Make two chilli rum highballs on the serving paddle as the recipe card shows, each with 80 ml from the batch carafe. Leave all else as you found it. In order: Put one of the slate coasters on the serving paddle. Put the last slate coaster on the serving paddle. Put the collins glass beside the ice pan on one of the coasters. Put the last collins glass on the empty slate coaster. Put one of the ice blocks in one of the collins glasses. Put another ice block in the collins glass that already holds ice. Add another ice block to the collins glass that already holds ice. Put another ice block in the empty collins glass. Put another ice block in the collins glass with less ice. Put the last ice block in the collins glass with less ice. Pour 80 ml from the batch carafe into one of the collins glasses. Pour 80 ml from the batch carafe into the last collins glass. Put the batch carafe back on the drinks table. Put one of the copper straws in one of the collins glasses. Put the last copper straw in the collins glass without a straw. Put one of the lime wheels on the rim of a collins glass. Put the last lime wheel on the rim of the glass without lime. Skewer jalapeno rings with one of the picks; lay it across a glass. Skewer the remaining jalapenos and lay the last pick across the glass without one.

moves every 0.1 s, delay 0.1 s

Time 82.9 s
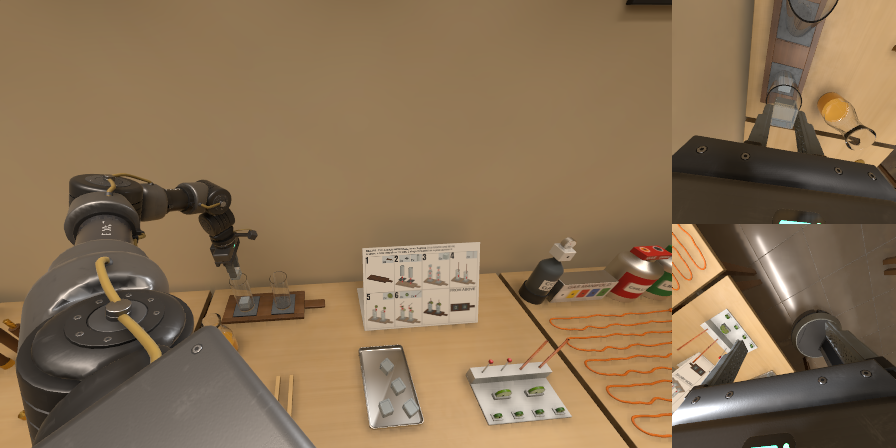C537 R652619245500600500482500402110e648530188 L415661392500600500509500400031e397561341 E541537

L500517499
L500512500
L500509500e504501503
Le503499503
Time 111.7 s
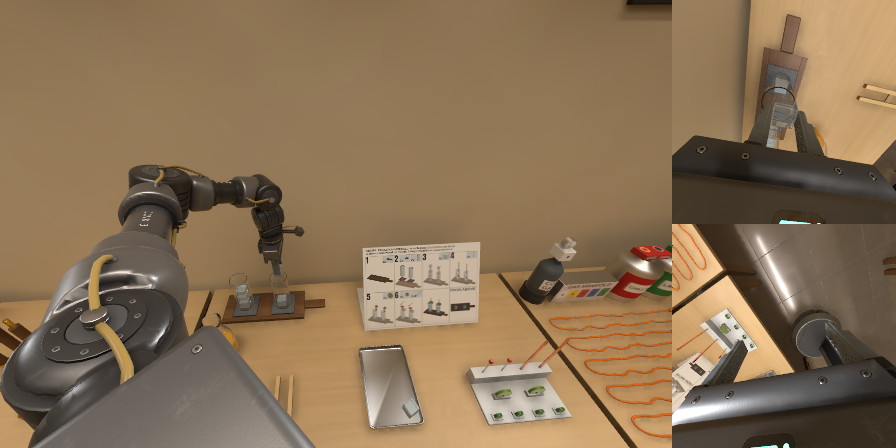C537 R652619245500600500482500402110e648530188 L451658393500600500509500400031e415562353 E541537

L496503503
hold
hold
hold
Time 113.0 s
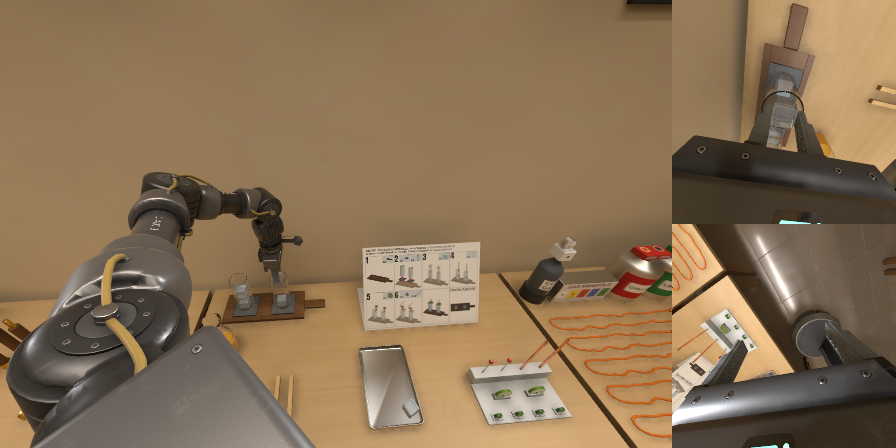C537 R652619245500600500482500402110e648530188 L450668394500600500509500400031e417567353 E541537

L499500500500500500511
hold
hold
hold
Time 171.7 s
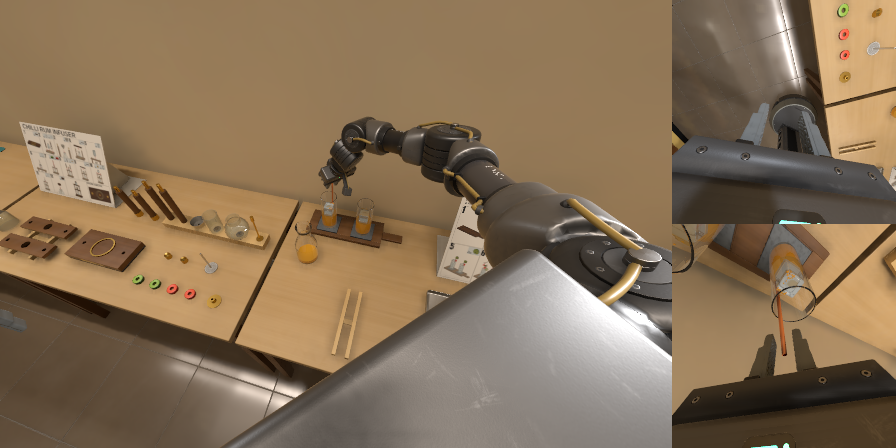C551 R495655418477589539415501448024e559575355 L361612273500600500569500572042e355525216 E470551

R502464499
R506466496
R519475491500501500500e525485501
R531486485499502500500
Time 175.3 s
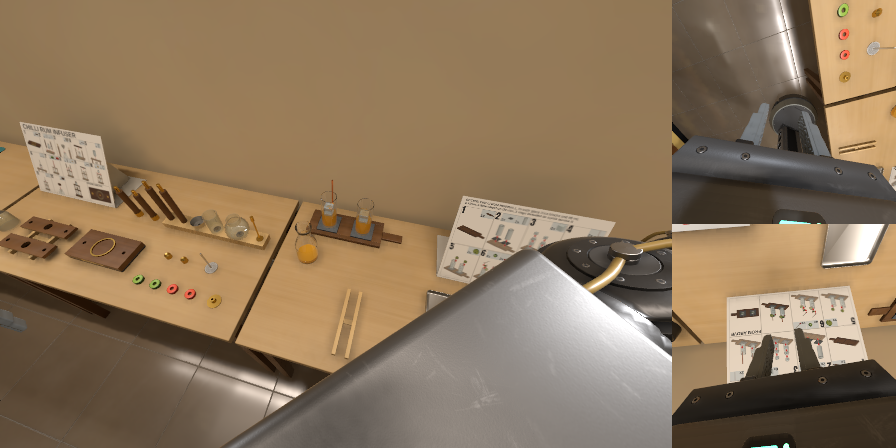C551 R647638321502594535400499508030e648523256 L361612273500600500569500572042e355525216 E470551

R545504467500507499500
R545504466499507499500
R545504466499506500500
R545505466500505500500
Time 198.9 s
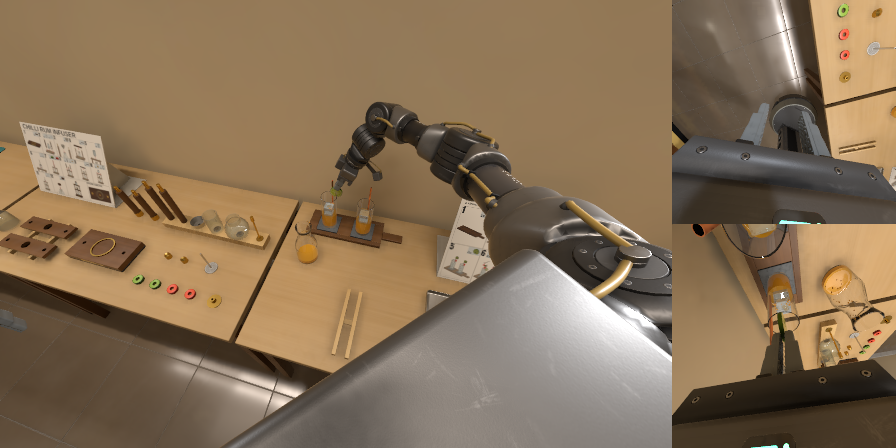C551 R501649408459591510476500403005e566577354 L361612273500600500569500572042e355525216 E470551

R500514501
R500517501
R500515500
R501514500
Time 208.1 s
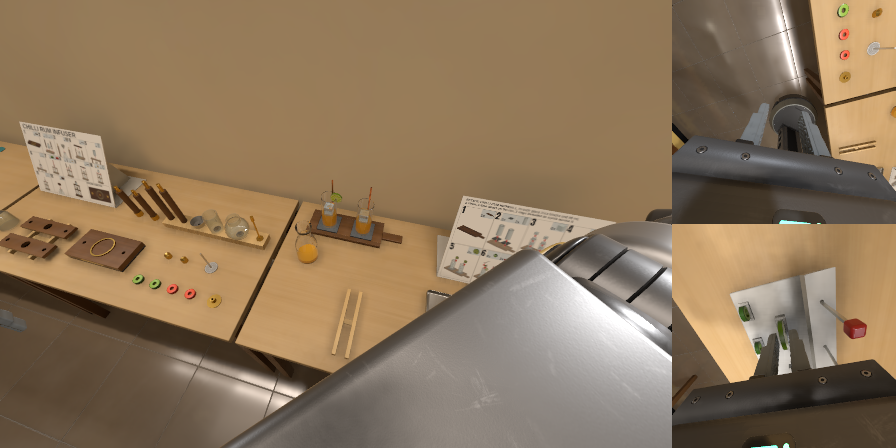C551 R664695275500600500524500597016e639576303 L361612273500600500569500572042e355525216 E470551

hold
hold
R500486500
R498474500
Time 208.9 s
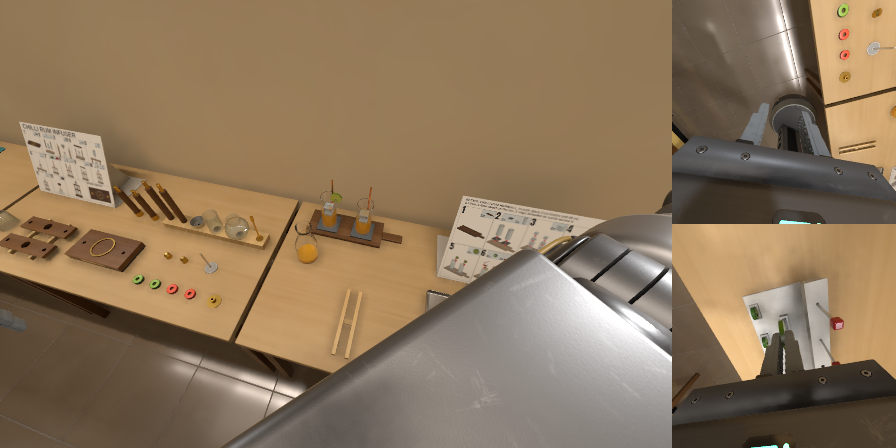C551 R660686275501600500524500597005e640566306 L361612273500600500569500572042e355525216 E470551

R447494515
R448494521500500501500
R450495526
R452494530
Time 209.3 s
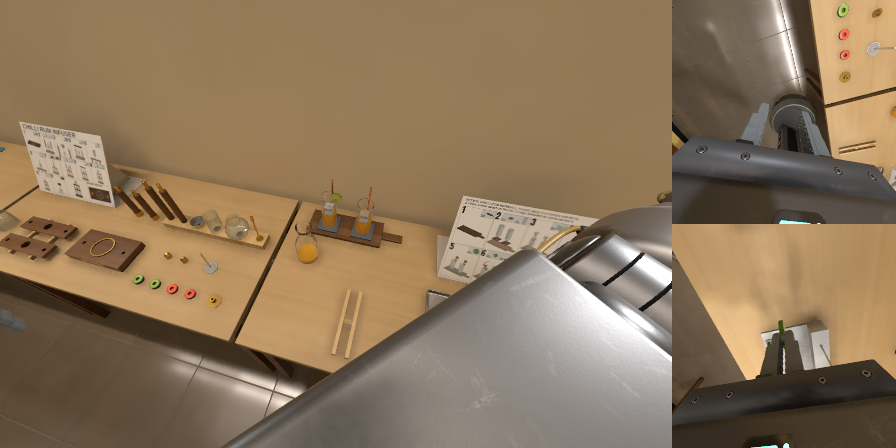C551 R639683280501600500524500597005e640558309 L361612273500600500569500572042e355525216 E470551

R454494533
R455493536
R457493538
R460493539
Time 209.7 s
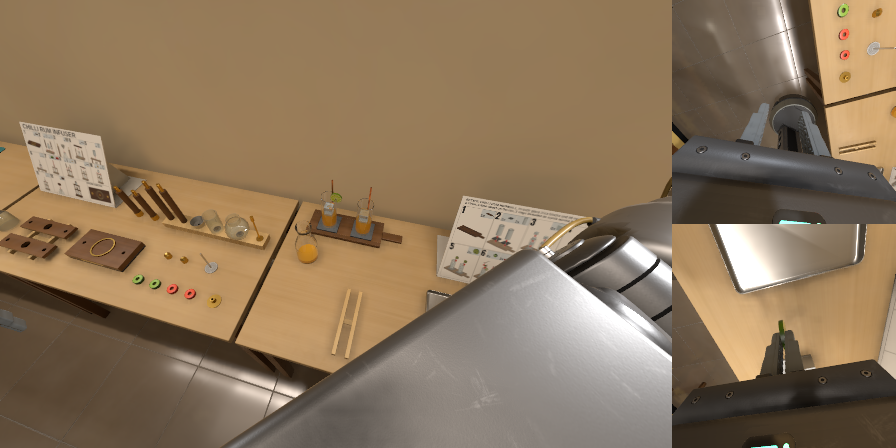C551 R621681291500600500524500597005e639552311 L361612273500600500569500572042e355525216 E470551

R460493540
R461492541
R463492541
R464491543
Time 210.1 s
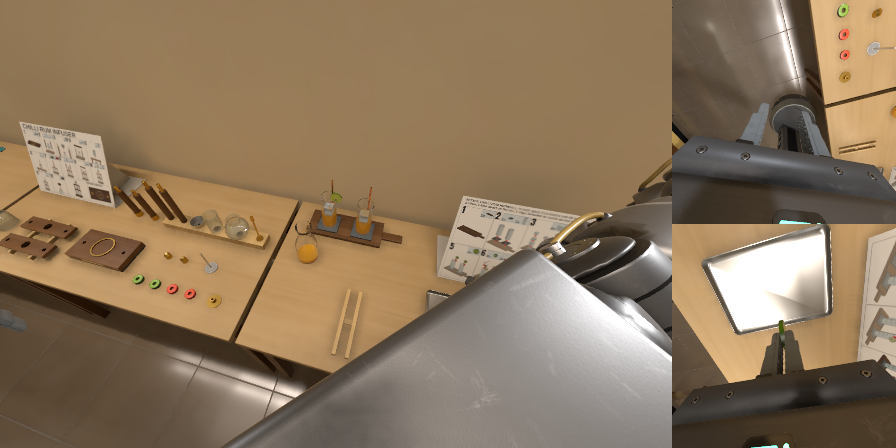C551 R602677309500600500524500597005e637554314 L361612273500600500569500572042e355525216 E470551

R465491543
R465491544
R465490544e481520521
R466489544e479517523
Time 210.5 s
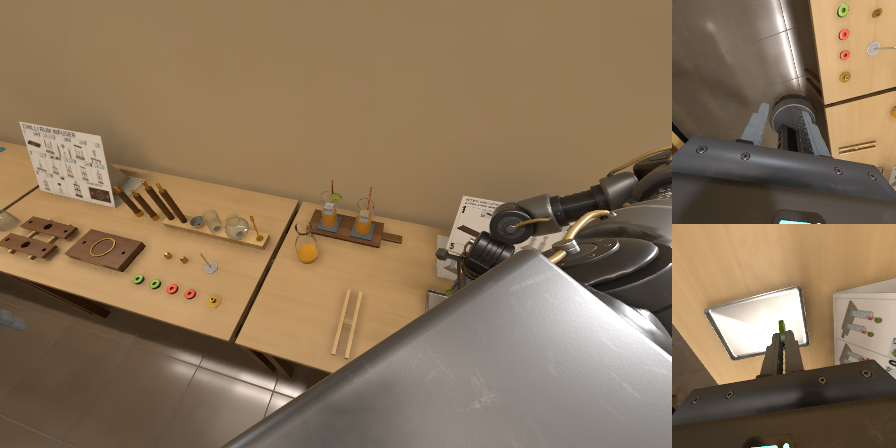C551 R589674325500600500524500597005e632561320 L361612273500600500569500572042e355525216 E470551

R466489545e476515525
R467489545
R467487545
R468487544
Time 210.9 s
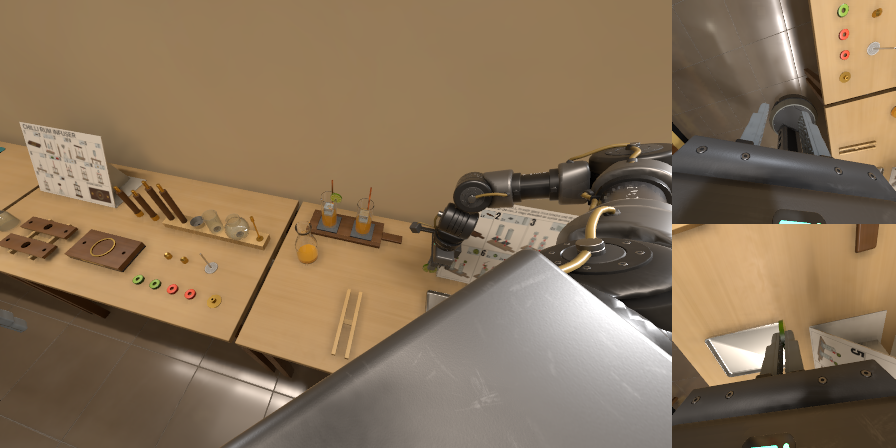C551 R572669346500600500524500597005e622568329 L361612273500600500569500572042e355525216 E470551

R467486546
R468485546
R469485545e464496526
R469485544e461486528
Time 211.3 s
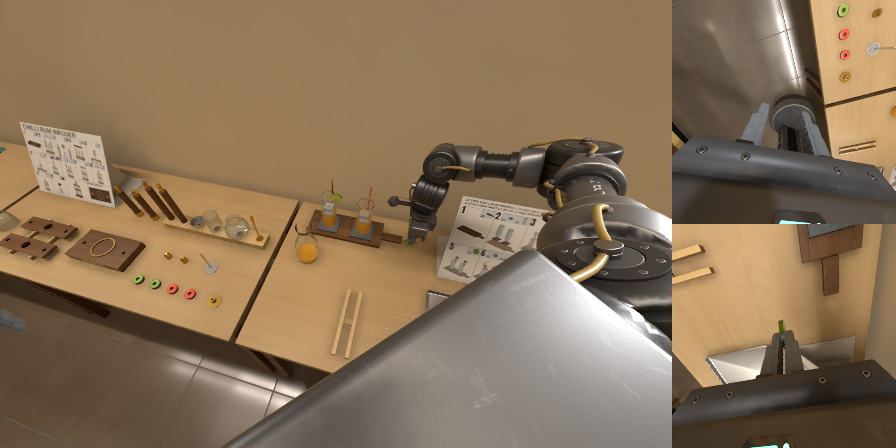C551 R559663365500600500524500597005e609572339 L361612273500600500569500572042e355525216 E470551

R469483545501500500500e460480527
R470482545e457481525
R473482542e459484520
R475484537e458485518
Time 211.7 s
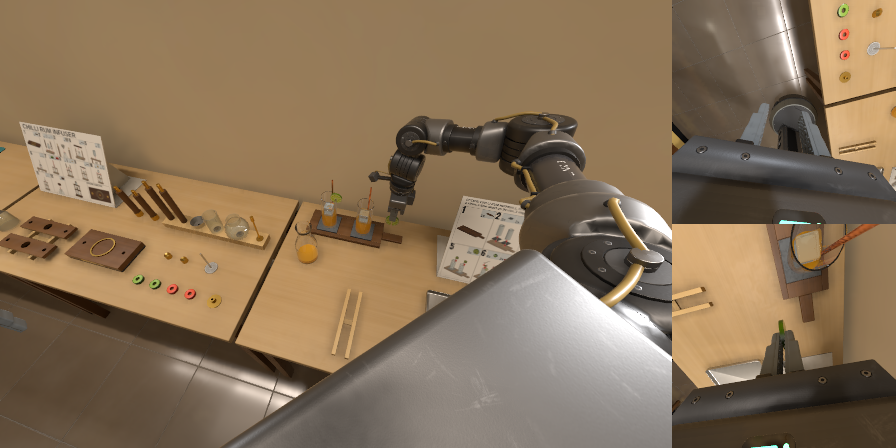C551 R546656383500600500524500597005e591565350 L361612273500600500569500572042e355525216 E470551

R479487531e464485513
R483489525e469486510
R489492518e478490506
R493495511e485492503
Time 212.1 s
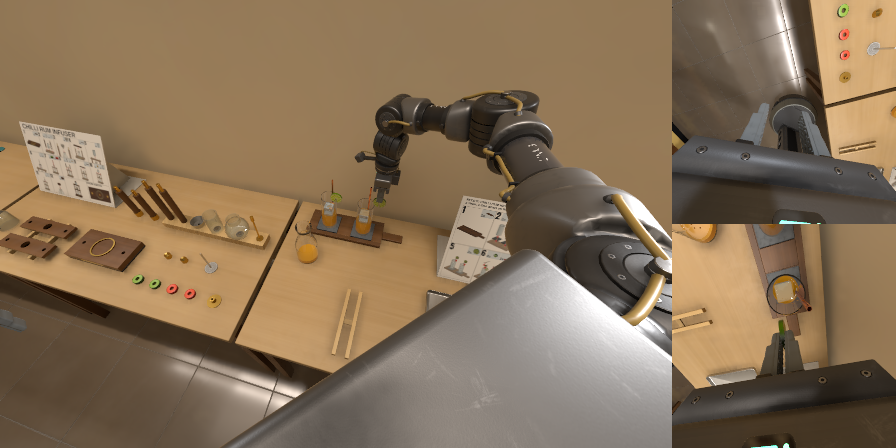C551 R536650396500600500524500597005e576559356 L361612273500600500569500572042e355525215 E470551

R497498506
hold
hold
hold
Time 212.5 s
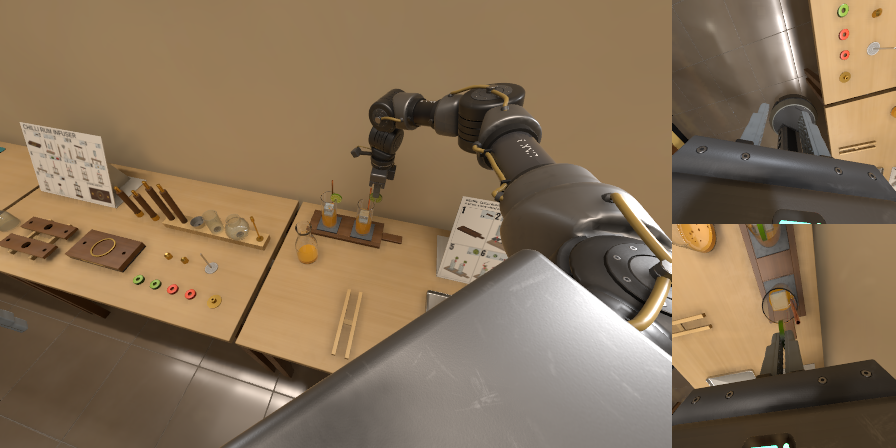C551 R534650400500600500524500597005e571558357 L361613273500600500569500572042e355525216 E470551

hold
hold
hold
R500507500
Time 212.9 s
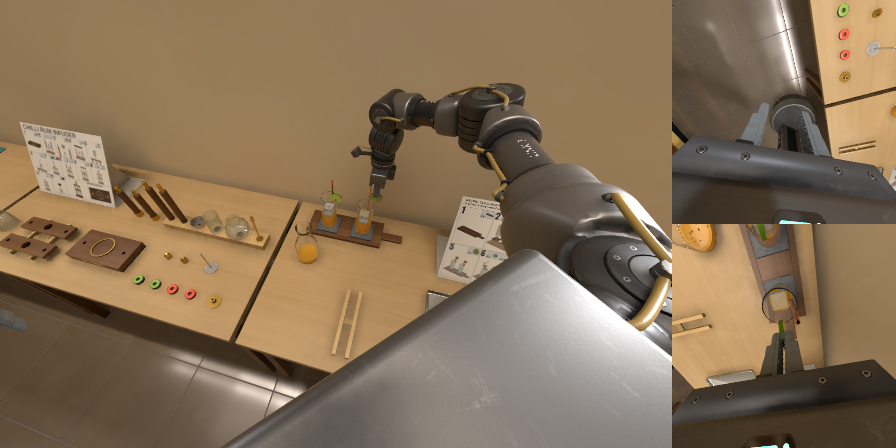C551 R534650400500600500524500597005e571558357 L361613273500600500569500572042e355525216 E470551

R499514500
R499517499
R500514500
R500512500
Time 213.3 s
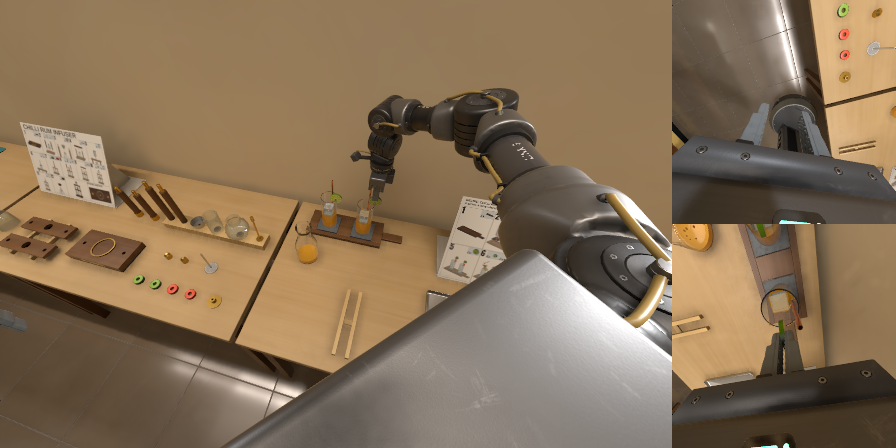C551 R534653400500600500524500597005e570560357 L361613273500600500569500572042e355525216 E470551

R500512500
R500511500
R500508500
hold
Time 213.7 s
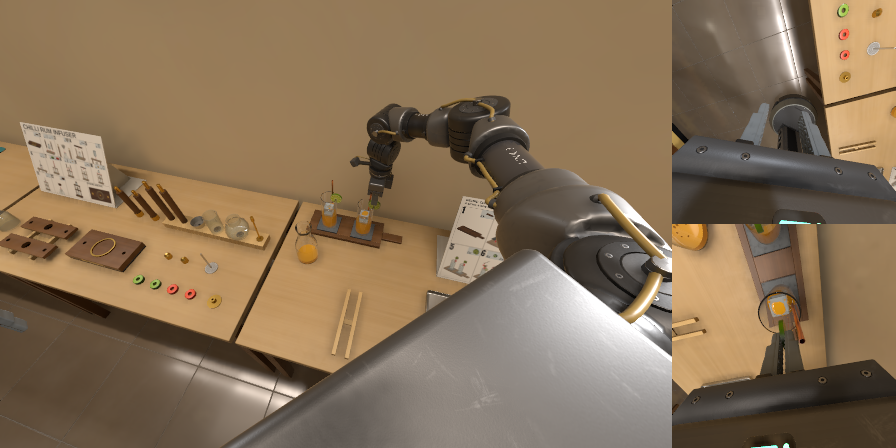C551 R534659400500600500524500597005e568563357 L361613273500600500569500572042e355525216 E470551

R501501500500500500515
hold
hold
hold
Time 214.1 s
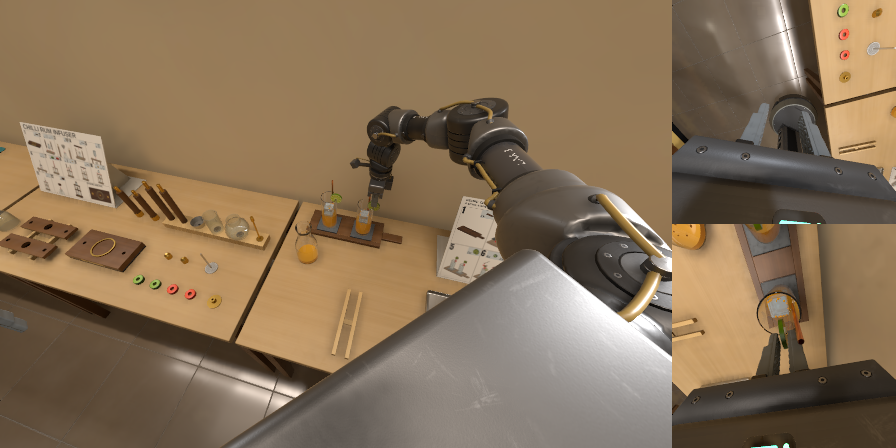C551 R534660400500600500524500597020e568564356 L361613273500600500569500572042e355525216 E470551

hold
hold
hold
hold
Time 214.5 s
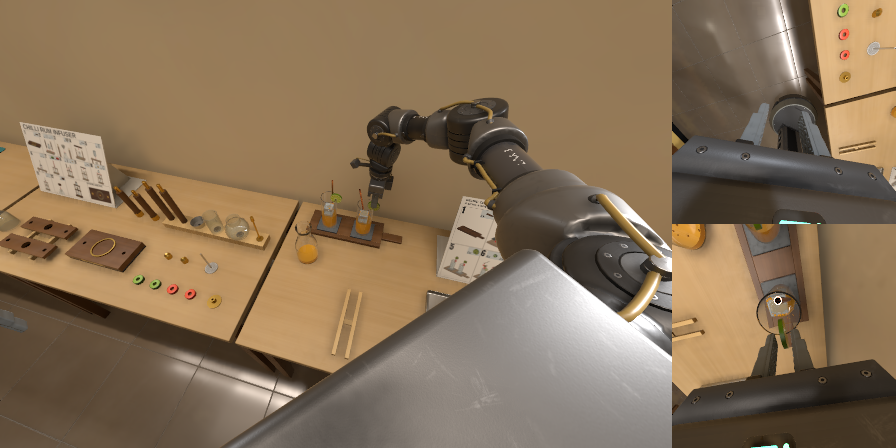C551 R534660400500600500524500597020e568564356 L361613273500600500569500572042e355525216 E470551

hold
R500484499
R500468499
R500457500
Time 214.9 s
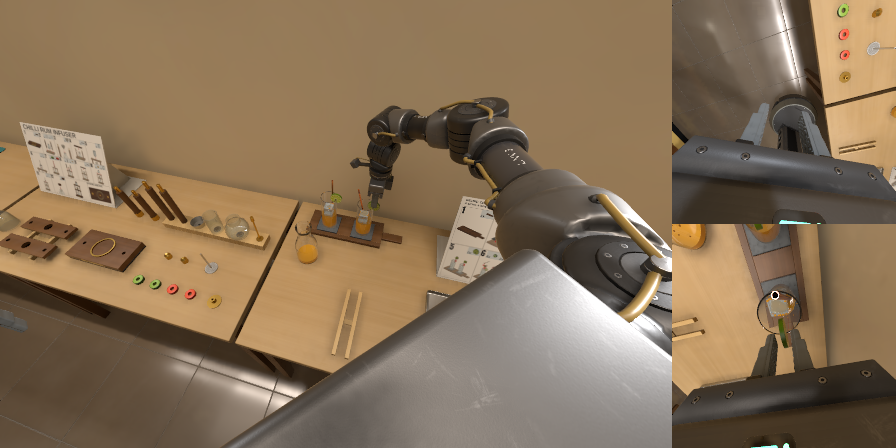C551 R534660400500600500524500597020e569563357 L361613273500600500569500572042e355525216 E470551

R502459497500500499508e509470501
R510468491499500497500e510469501
R520482483498501494500e512473498
R531498473496502491500e514483496
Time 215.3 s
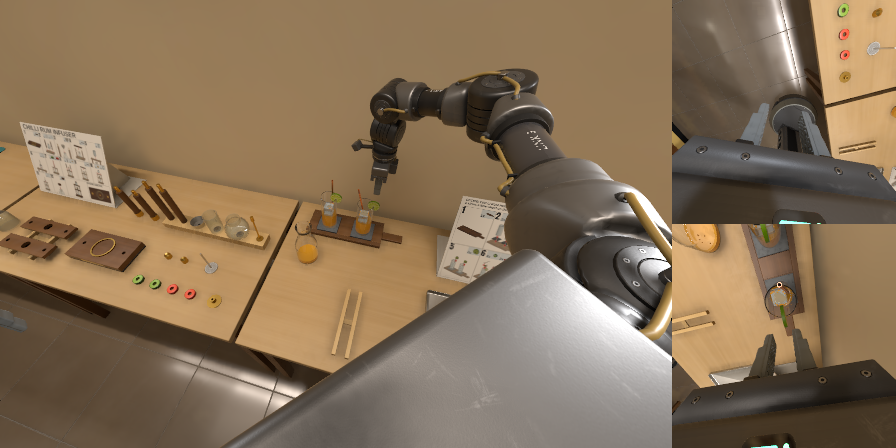C551 R536642398501600501524499597028e574551357 L361612273500600500569500572042e355525216 E470551

R539508465496502488500e516491496
R543514461496502487500e515496496 Le500499499
R544514460496502486500e515499497
R544515459495502486500
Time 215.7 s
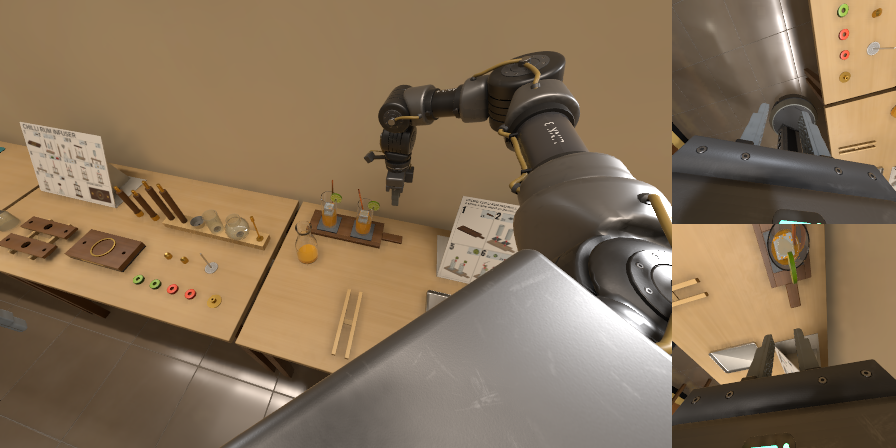C551 R550644385516599496527499596028e581546355 L361612273500600500569500572042e355525216 E470551

R542515459495502486500
R541515460495502487500
R541515460495501487500
R543515459495501487500
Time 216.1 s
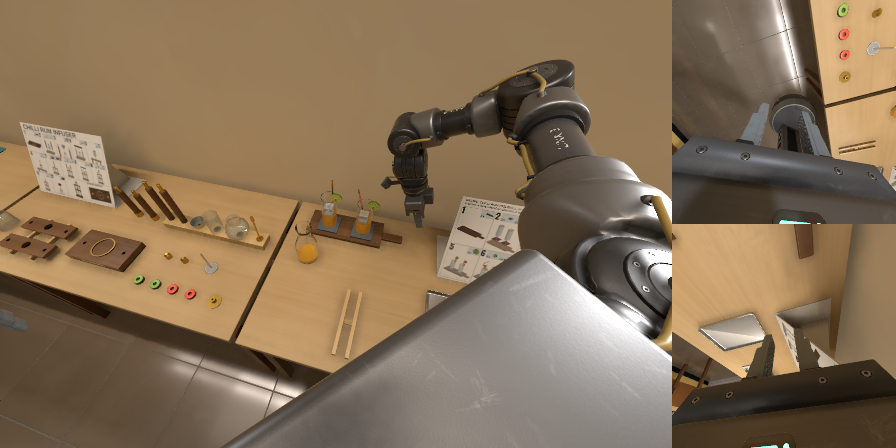C551 R568650369535593490529500596028e586549354 L361613273500600500569500572042e355525216 E470551

R542515459495502487500e505513498
R541515459495502487500
R540514460495502486500
R541514459495502486500
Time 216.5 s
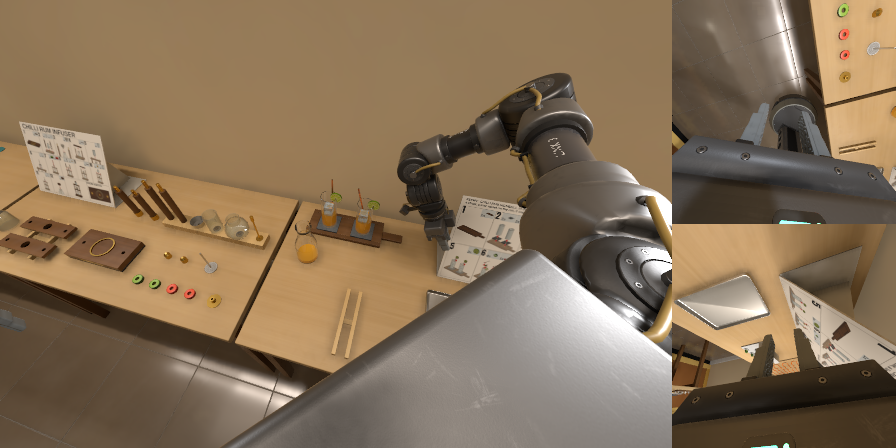C551 R586656352551584483531500595028e589554353 L361612273500600500569500572042e355525216 E470551

R542514459495502487500
R541514460495502488500
R541514459495502487500
R541514459495502487500
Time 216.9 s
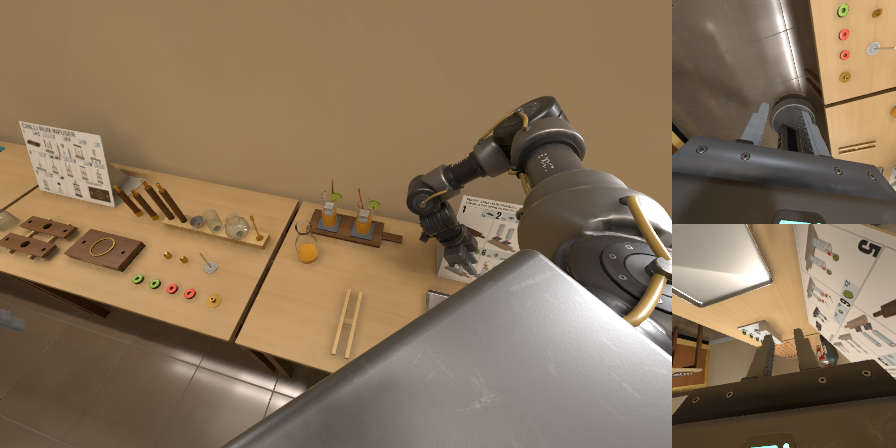C551 R604662336566571476534500594028e592563351 L361612273500600500569500572042e355525215 E470551

R541513459495502487500e497526494
R541512460495502487500e497528492
R540511461495501487500e498530490
R541511460494502487500e499533488
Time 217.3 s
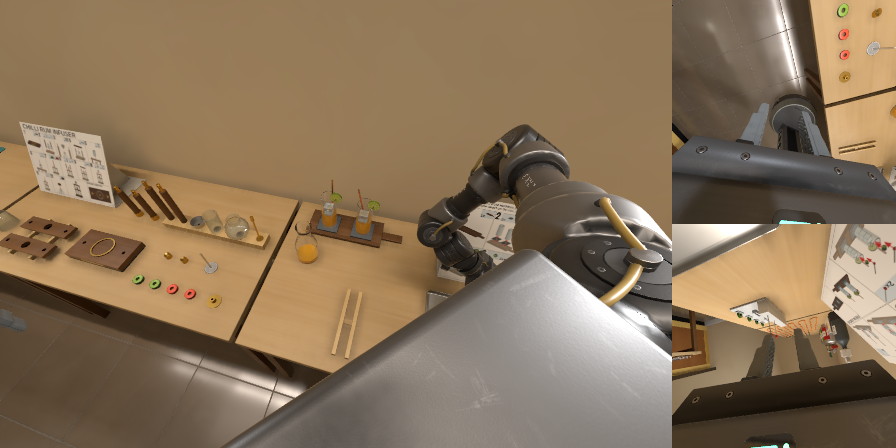C551 R621668319577556469537500593028e591575348 L361612273500600500569500572042e355525216 E470551

R541511460494502488500e503534484
R539509463495502489500e505532482
R536507467496501490500
R529506473496501491500
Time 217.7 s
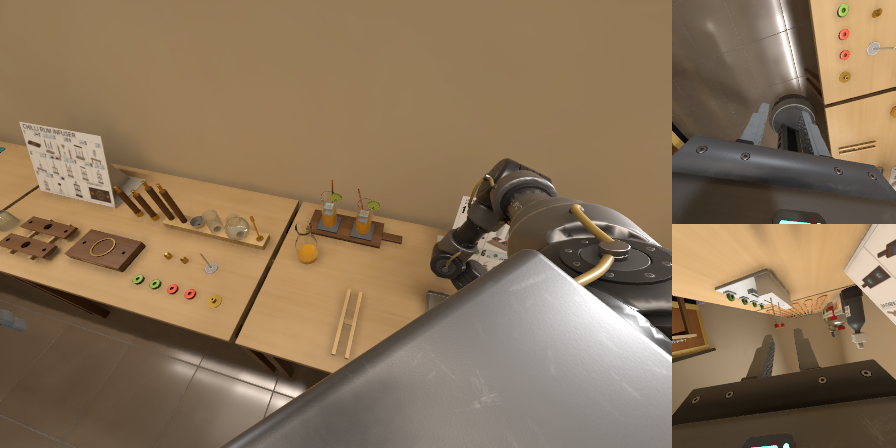C551 R639672303585538464539500592028e592589342 L361612273500600500569500572042e355525216 E470551

R523504478497501493500
R516502485498501495500
R511501490499500497500
R505501495499500499500
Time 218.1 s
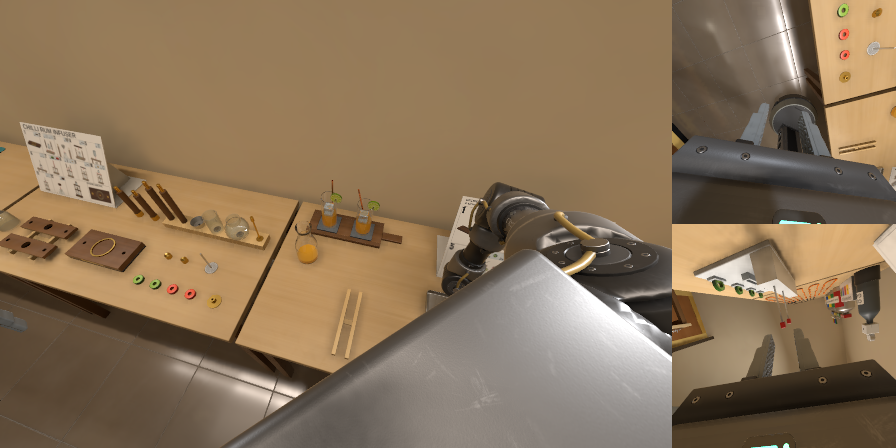C551 R648674294588528461541500591028e592598336 L361612273500600500569500572042e355525216 E470551

hold
R500500500
hold
hold
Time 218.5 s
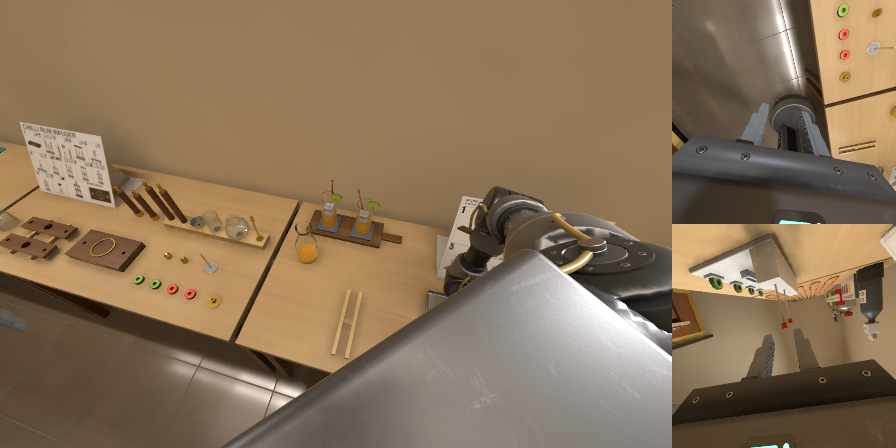C551 R650674293588526461541500591028e592599335 L361612273500600500569500572042e355525216 E470551

R508503497
R516506494e509506491
R520507492e514506488
R518506493e512505490
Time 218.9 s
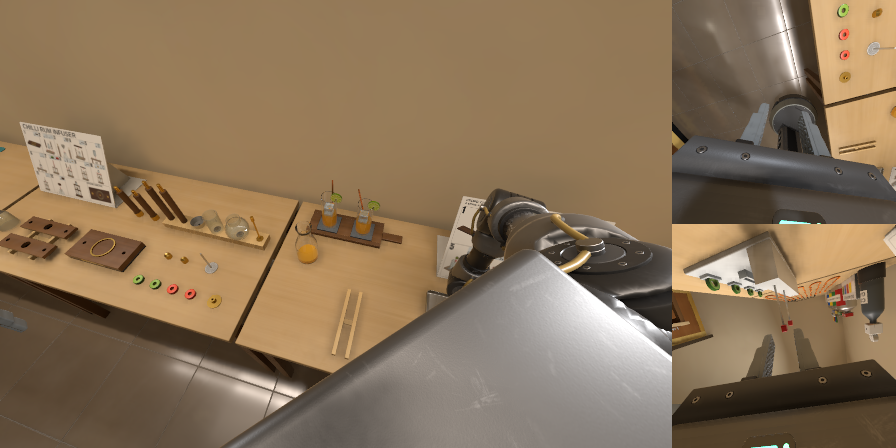C551 R654676291588526461541500591028e594600334 L361613273500600500569500572042e355525216 E470551

R515505493500500500500e508504492
R512504494e508503492
R508502496
hold
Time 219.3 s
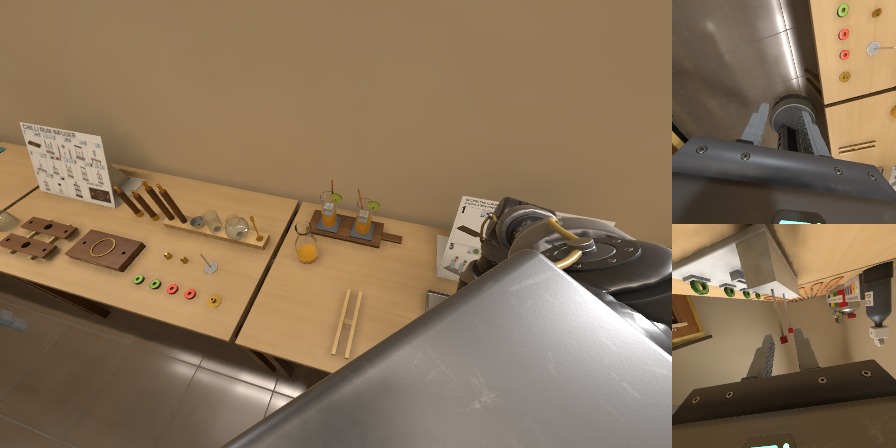C551 R660678289588526461541500591028e598602330 L361612273500600500569500572042e355525216 E470551

hold
R500500500500500500472
hold
hold
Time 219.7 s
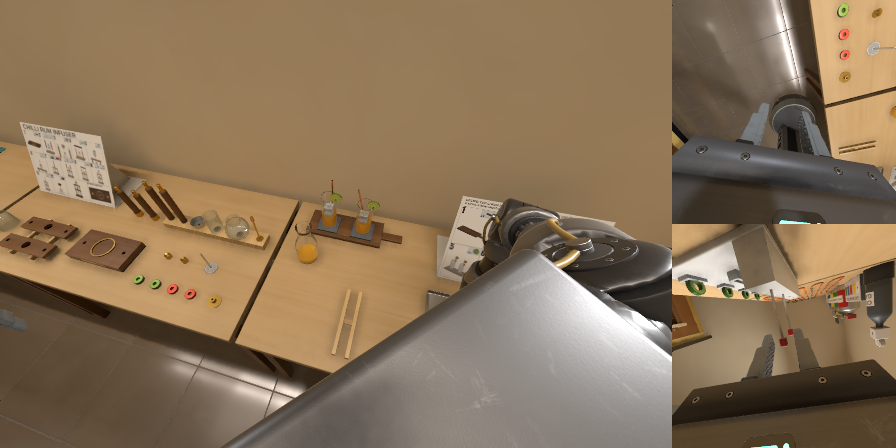C551 R661678288588526461541500591028e599602329 L361612273500600500569500572042e355525216 E470551

hold
hold
hold
R499485500
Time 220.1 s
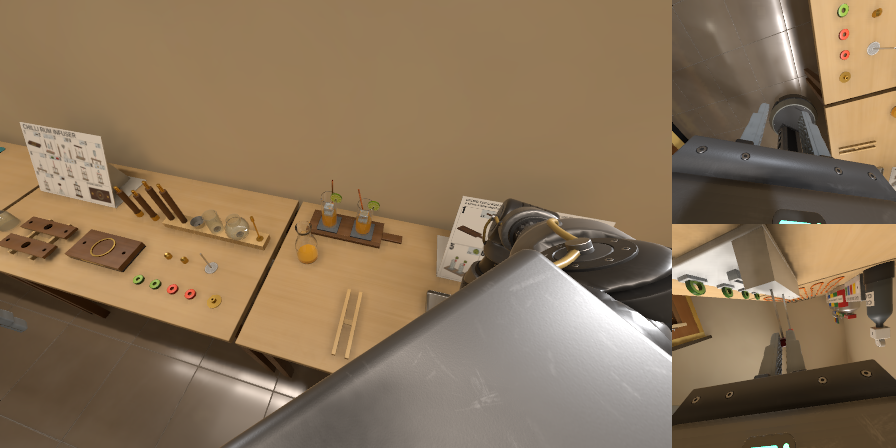C551 R661678288588526461541500591008e599602329 L361612273500600500569500572042e355525216 E470551

R500469499
R501460495501502502500
R501462488503506505500
R502471474506511510500
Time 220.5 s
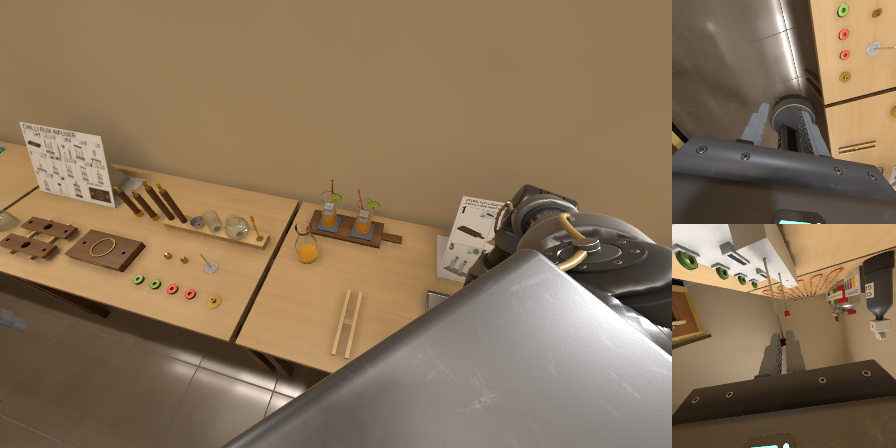C551 R661668288588527460541500591008e605592332 L361613273500600500569500572042e355525216 E470551

R502482460509516515500e560442472
R504490453512519518500e564439456
R506495452514521518500e555440451
R506500454515520517500
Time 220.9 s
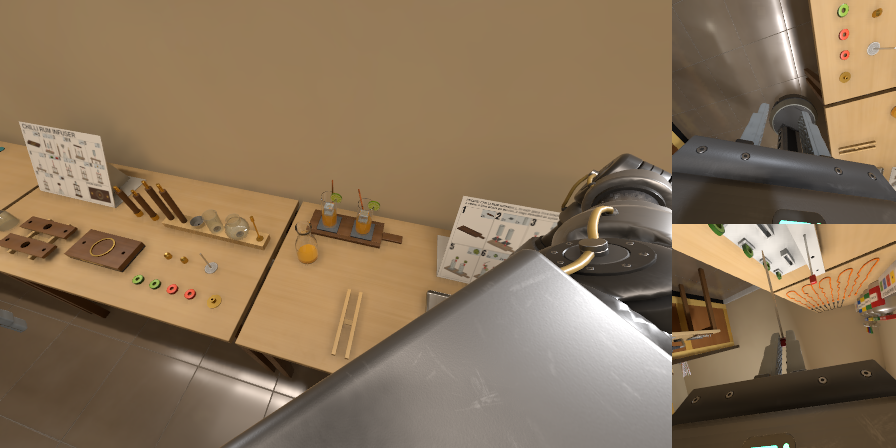C551 R662659273571548448559500581008e628569322 L361612273500600500569500572042e355525215 E470551

R504503456517520516500
R503507457518520515500e515460477 L499501500e500500500
R502510458519520514500 Le499502499
R502514460519519512500
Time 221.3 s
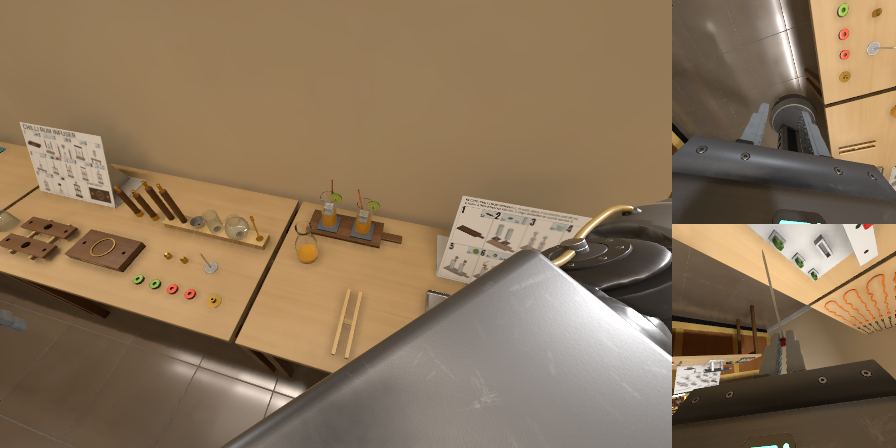C551 R664660255543572446579499561008e640550309 L361612273500600500569500572042e355525216 E470551

R500517465519518510500
R497522468519517509500e498547496
R493526472521518508500
R486533475522520507500 L500500501
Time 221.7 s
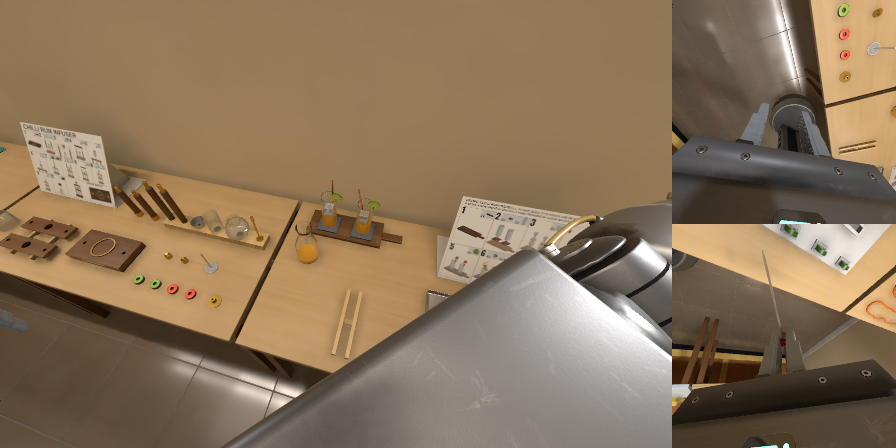C551 R664667240518589459592499539008e640557308 L361612273500600500569500572042e355526216 E470551

R481537481523520506500e503559454
R478540489523519503500e505543446
R478540495523520501500e503536443
R476539503523519500500
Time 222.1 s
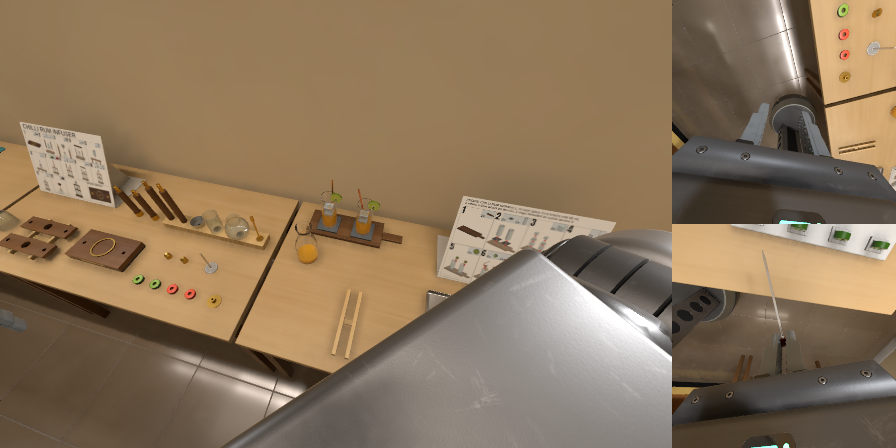C551 R657682232502599485599500511008e641580292 L361612273500600500569500572042e355526215 E470551

R478535508521517498500
R480531509518515497500
R484526508515512498500
R488518507511509498500
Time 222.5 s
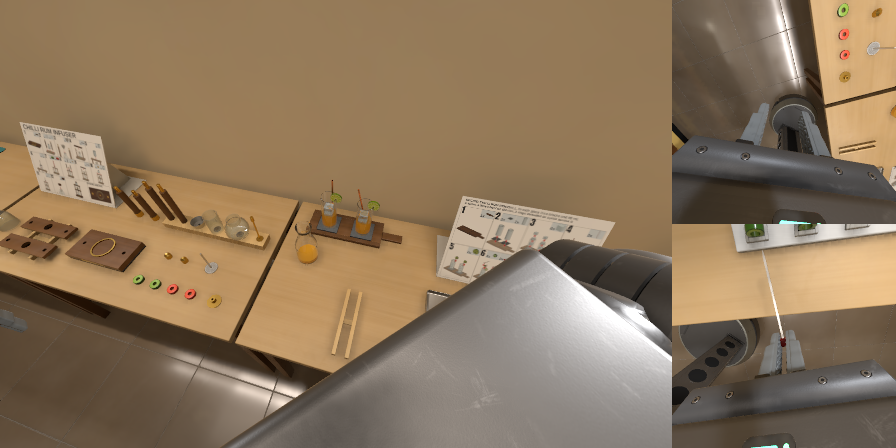C551 R649696234503599514599499486008e639593274 L361612273500600500569500572042e355526216 E470551

R492512504507506499500
R495507503504504499500
R498503502 L500500500
hold
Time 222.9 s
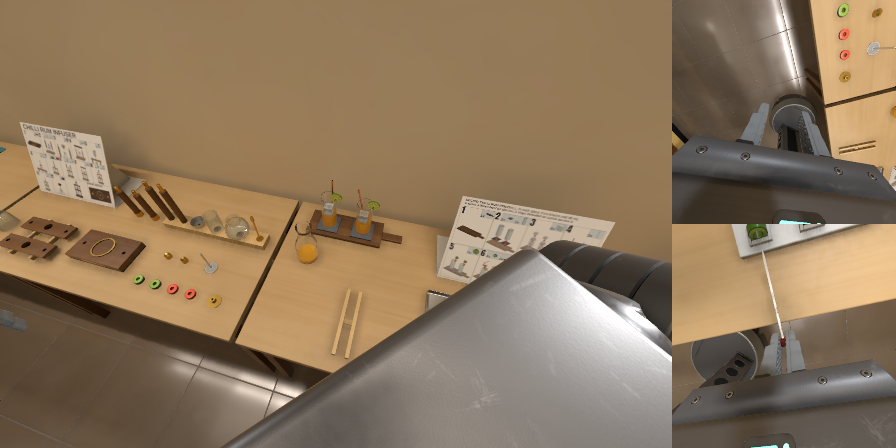C551 R645702235506597525597500476008e637598267 L361613273500600500569500572042e355526216 E470551

hold
hold
hold
hold
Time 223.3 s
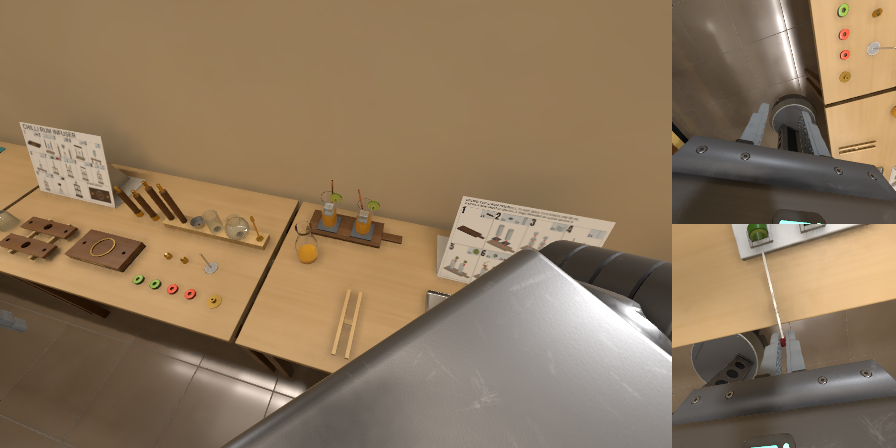C551 R645702235507597525597500475008e637598266 L361613273500600500569500572042e355526215 E470551

R500501499497500501500
R500501499495499502500
R500500500495499502500 L500500501
R500499500496500501500
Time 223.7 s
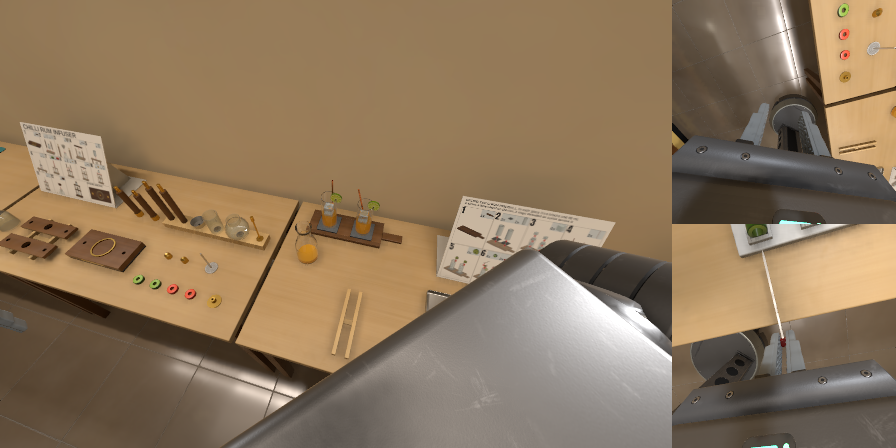C551 R645702235505597522597500476008e637598268 L361612273500600500569500572042e355526216 E470551

R500500499497500501500
hold
R501500500500500500500
hold
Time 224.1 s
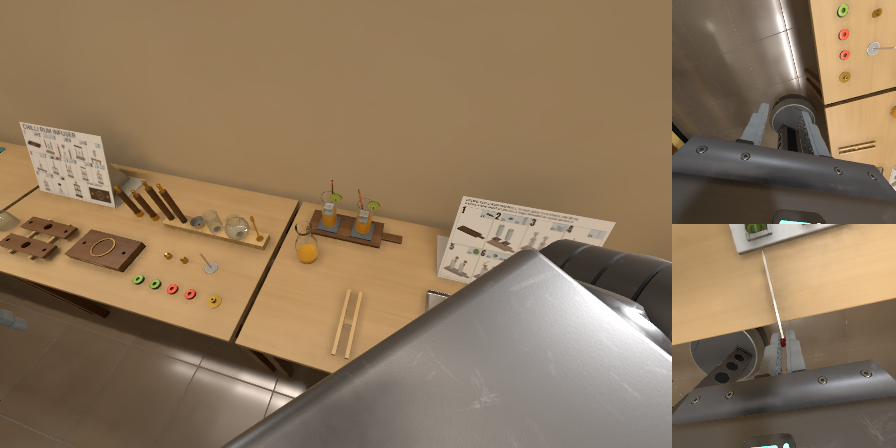C551 R645702235504598518597500476008e638597271 L361612273500600500569500572042e355526216 E470551

hold
hold
R501500507
R502499515
